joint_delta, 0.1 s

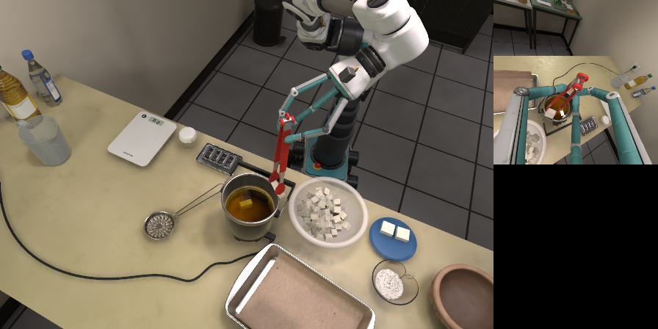R joints 143 14 -115 48 -101 104 -18, 719 -258 453, 42 -65 -63, -84 -54 0, 11, tips 0 -27 198, 4 2 198, -4 3 199. Torso joints 280. Base. Camera 1233 -253 1040, -57 -9 -82, -20 98 3

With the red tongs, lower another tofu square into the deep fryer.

R496536484533487500529508t500515496i481490491m521487489 B500500500
